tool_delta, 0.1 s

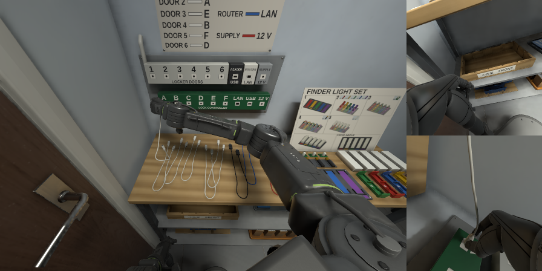R -180 293 562, 1 20 98, -100 0 1, 0, tips 14 30 104, 14 48 106, 5 38 53, -9 36 47, -19 35 43. L -102 665 104, 39 92 -8, 28 -20 -94, 81, tips 13 10 103, 18 -89 104, 3 -90 105, -11 -90 102, -24 -88 86. Base. Head -24 40. Camera 1327, 0 64 77, 100 0 0

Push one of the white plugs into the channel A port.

R500496514501500500499t502529485i506469482m500500500r500500499l501500500 L500500500500500500500 B500500500 E500500
